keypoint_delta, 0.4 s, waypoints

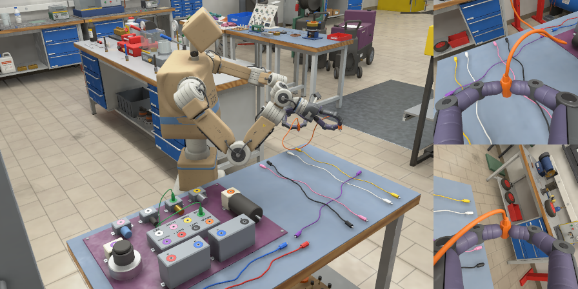R 432 599 1333, 87 41 -28, 12 -73 -68, 7, tips 0 -12 131, 0 11 131. L 325 699 1549, 25 44 -86, -97 10 -24, 7, tips 0 12 129, 0 -11 130. Base. Camera 906, -2 44 90, 100 4 0

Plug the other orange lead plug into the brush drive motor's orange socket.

R500500502502495495500505504t500525479i500464466 L500500500507500502494501499t500486491i500522484 B500500500
